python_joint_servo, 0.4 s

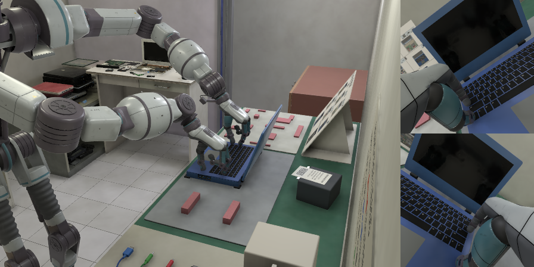R joints 82 -9 -97 75 -146 73 -98, 629 378 54, -1 0 -100, 98 22 -1, 36, tips 21 19 153, 22 97 155, 8 54 93. L joints 38 86 -53 99 51 -31 46, 582 626 54, 1 0 -100, -98 -18 -1, 3, tips 22 -41 153, 24 -75 155, 8 -54 93. Torso joints 539. Base. Camera 1300 -664 754, -52 75 -41, 82 57 -1
right.servo_j([1.435, -0.158, -1.695, 1.300, -2.551, 1.275, -1.704])
right.gripper.move(0.036)
right.move_thumb(0.021, 0.019, 0.153)
right.move_index(0.022, 0.097, 0.155)
right.move_middle(0.008, 0.054, 0.093)
left.servo_j([0.671, 1.498, -0.932, 1.730, 0.895, -0.538, 0.803])
left.gripper.move(0.003)
left.move_thumb(0.022, -0.041, 0.153)
left.move_index(0.024, -0.075, 0.155)
left.move_middle(0.008, -0.054, 0.093)
torso.move(0.539)
base.move(0.000, 0.000, 0.000)

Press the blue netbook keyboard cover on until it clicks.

right.servo_j([1.430, -0.159, -1.699, 1.295, -2.555, 1.269, -1.702])
right.gripper.move(0.037)
left.servo_j([0.668, 1.492, -0.933, 1.724, 0.892, -0.534, 0.803])
left.move_thumb(0.022, -0.042, 0.153)
left.move_middle(0.009, -0.054, 0.092)
